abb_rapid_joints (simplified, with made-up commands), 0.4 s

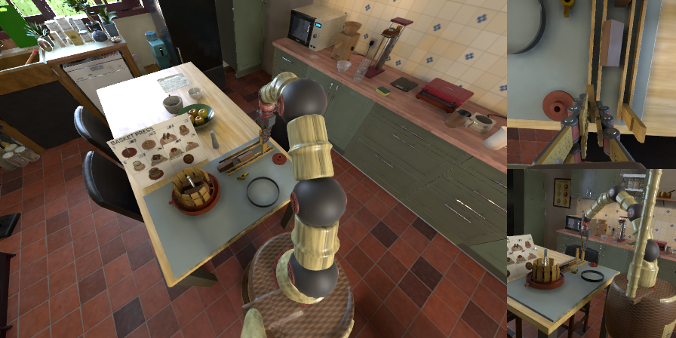R joints 11 33 19 73 0 54 -123, 710 -133 170, 0 0 -100, 92 38 0, 9. Torso joints 356. Base. Camera 49 165 911, 53 -19 -83, -33 -94 0
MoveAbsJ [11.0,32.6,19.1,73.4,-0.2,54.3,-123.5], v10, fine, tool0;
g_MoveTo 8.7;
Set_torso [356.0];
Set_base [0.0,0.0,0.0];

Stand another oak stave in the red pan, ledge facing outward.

MoveAbsJ [3.5,24.5,21.9,82.2,-0.3,51.6,-126.4], v300, fine, tool0;
g_MoveTo 0.0;
Set_base [0.0,0.1,0.0];
